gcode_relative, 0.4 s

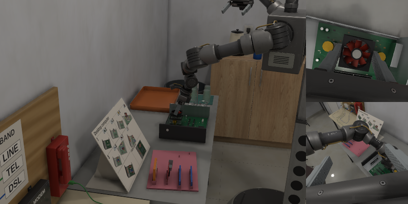R 332 25 668, 26 83 -50, 95 -30 -1, 110. L 591 124 92, 34 9 -94, 23 -97 0, 63. Base. Camera -127 1975 893, 40 -85 -35, -90 -43 1

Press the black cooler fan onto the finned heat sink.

T2 G91 G1 X0.3 Y0.1 Z-2.8 A0.0 B0.0 C0.0 S52.7
